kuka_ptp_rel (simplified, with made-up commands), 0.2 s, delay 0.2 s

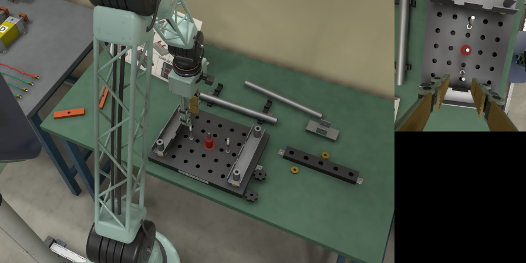R joints 11 22 130 2 29 -84, 567 -100 173, -1 1 -100, -95 32 1, 51. Torso joints 92. Base. Camera -335 -282 1368, 57 10 -82, 12 -99 -4

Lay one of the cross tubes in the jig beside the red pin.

PTP_REL {A1 2.61, A2 2.13, A3 -4.75, A4 0.04, A5 2.62, A6 -2.65}
